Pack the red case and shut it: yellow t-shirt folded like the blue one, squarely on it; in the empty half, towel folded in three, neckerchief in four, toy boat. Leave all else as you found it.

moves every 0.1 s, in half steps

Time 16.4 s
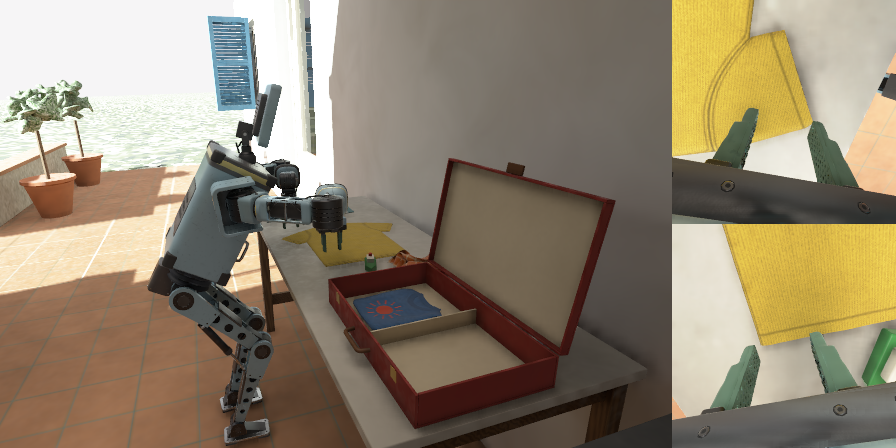C517 R489651642500600500596500529050e488588566 L444651718500600500404500471050e429597793

R500514500
hold
L500500500
hold
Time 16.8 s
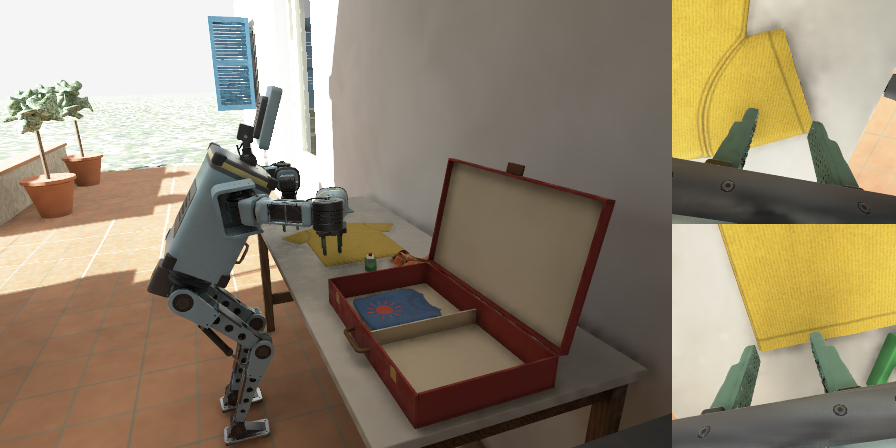C517 R489653642500600500596500529050e488590566 L443653718500600500404500471050e430599793

R500506500 L500506500
R500510500 L500510502
R500512500 L500512502
R502510500 L498510502
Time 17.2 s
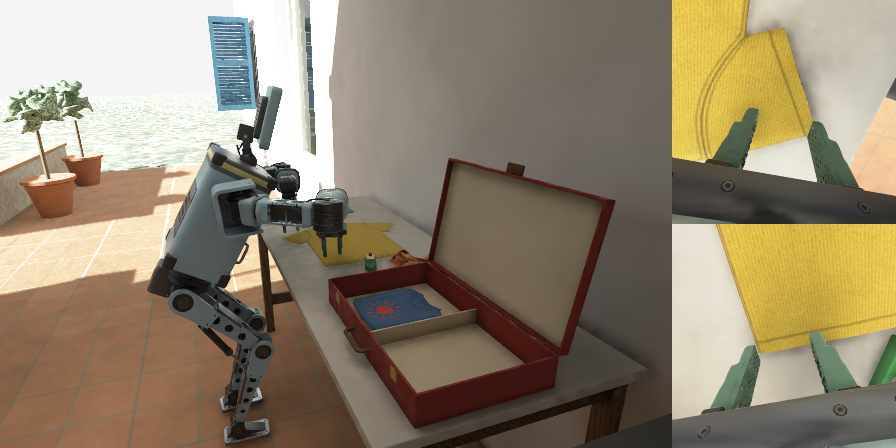C517 R489654642500600500596500529050e488591566 L444654718500600500404500471050e429600793

R502510500 L498512502
R502512500 L501512504
R500512500 L501512504
R500512500 L500510502
